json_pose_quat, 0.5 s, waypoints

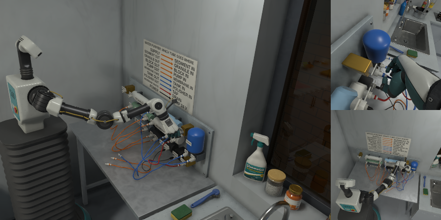R 611 -591 1069, 43 15 -89, -10 -97 -21, 6, tips 18 32 106, 18 62 108, 7 43 74, -10 40 64, -21 39 59. Base. Camera -433 -1691 1970, 59 68 -44, 77 -64 5
{"arm": {"position": [0.611, -0.591, 1.069], "rotation": [0.091, -0.970, 0.070, -0.213], "gripper": 0.006, "thumb": [0.018, 0.032, 0.106], "index": [0.018, 0.062, 0.108], "middle": [0.007, 0.043, 0.074], "ring": [-0.010, 0.040, 0.064], "little": [-0.021, 0.039, 0.059]}, "base": [0.000, 0.000, 0.000]}

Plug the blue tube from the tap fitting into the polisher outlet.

{"arm": {"position": [0.563, -0.556, 1.068], "rotation": [0.042, -0.983, -0.034, -0.175], "thumb": [0.017, 0.032, 0.106], "index": [0.018, 0.061, 0.108], "ring": [-0.010, 0.040, 0.065]}}
